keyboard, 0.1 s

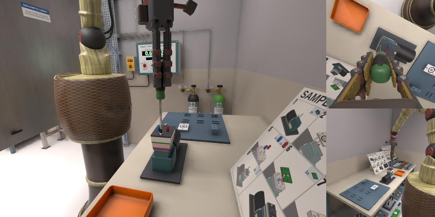R -9 41 428, 0 100 1, -24 -1 97, 30. Camera 336, -1 28 96, 100 3 0

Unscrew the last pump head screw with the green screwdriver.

> r1 w1 q13 x30
